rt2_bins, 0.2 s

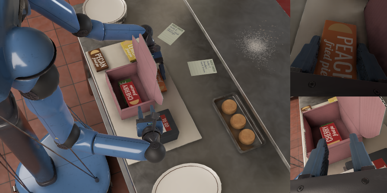R 410 -203 170, 22 91 -36, 97 -24 0, 37. L 549 -4 35, -6 -86 -50, -100 7 0, 62. Base. Camera 141 -751 1327, 22 45 -86, 93 -37 4

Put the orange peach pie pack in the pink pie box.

0 128 128 128 128 128 128 153 129 145 144 131 128 132 101 128 128 128
